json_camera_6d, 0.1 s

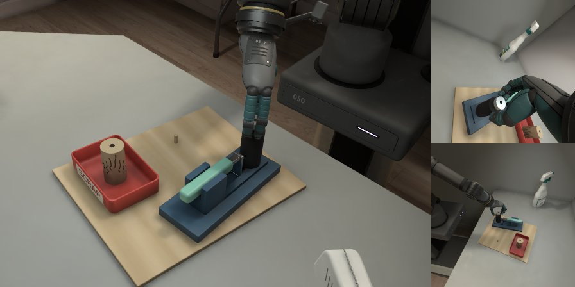R 55 -33 646, -7 75 66, -16 65 -74, 35, tips 12 16 104, 20 63 105, 5 62 105. Camera 1259, 6 -76 -65
{"arm": {"position": [0.055, -0.033, 0.646], "rotation": [0.985, 0.155, -0.075, -0.159, 0.648, -0.745], "gripper": 0.035, "thumb": [0.012, 0.016, 0.104], "index": [0.020, 0.063, 0.105], "middle": [0.005, 0.062, 0.105]}}

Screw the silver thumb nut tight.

{"arm": {"position": [0.055, -0.034, 0.643], "rotation": [0.889, -0.245, 0.386, 0.452, 0.601, -0.659], "gripper": 0.035, "thumb": [0.012, 0.015, 0.104], "index": [0.020, 0.064, 0.105], "middle": [0.005, 0.062, 0.105]}}
